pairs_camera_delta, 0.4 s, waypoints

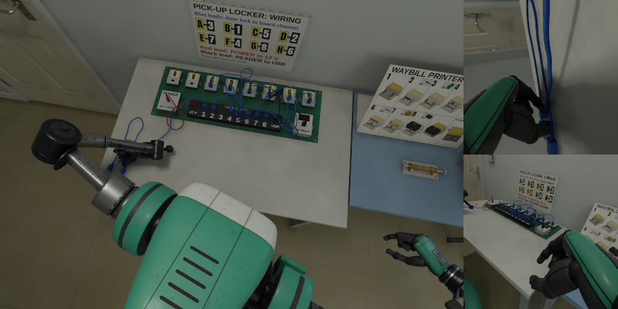R 473 272 795, -54 11 84, -16 -99 3, 12, tips 15 28 124, 15 66 126, 6 44 74, -10 40 66, -21 39 60. L -453 20 1100, -65 61 44, 56 79 -26, 9, tips 14 -28 124, 15 -61 125, 7 -43 74, -10 -40 66, -21 -39 59. Base. Camera 1061, 0 -32 -95

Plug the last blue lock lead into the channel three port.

R: position x=-1 y=+0 z=-1 rotation rx=+0.0 ry=+0.1 rz=+0.0 grip=-1 thumb thumb_x=+0 thumb_y=+0 thumb_z=+0 index index_x=+0 index_y=+0 index_z=-1 middle middle_x=+0 middle_y=+0 middle_z=+0 ring ring_x=+0 ring_y=+1 ring_z=-1 little little_x=+0 little_y=+0 little_z=+0 | L: position x=-1 y=+0 z=-1 rotation rx=-0.5 ry=+0.5 rz=+1.4 grip=+6 thumb thumb_x=+1 thumb_y=+1 thumb_z=+0 index index_x=-1 index_y=-9 index_z=+1 middle middle_x=+0 middle_y=+0 middle_z=+0 ring ring_x=+0 ring_y=+0 ring_z=+0 little little_x=+0 little_y=+0 little_z=+0 | base forward=+0 left=+0 turn_left=+0.0
